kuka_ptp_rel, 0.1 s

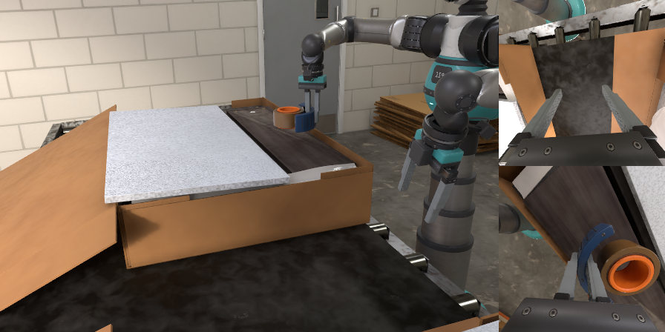R joints 101 80 -106 124 -91 84 -7, 309 -296 285, -1 1 -100, 77 -64 -1, 15. L joints 78 77 -83 98 104 -80 18, 370 322 283, 0 -30 -95, 0 95 -30, 80. Torso joints 292. Camera 866 942 647, -25 -90 -36, -96 28 -4

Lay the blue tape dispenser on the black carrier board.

R: PTP_REL {A1 1.15, A2 -3.86, A3 -0.96, A4 0.74, A5 0.83, A6 -0.64, A7 0.22}
R: GRIP(0.0)
L: PTP_REL {A1 0.28, A2 0.00, A3 0.16, A4 -0.02, A5 0.11, A6 -0.42, A7 0.09}
SET_torso({t1 -2.7})
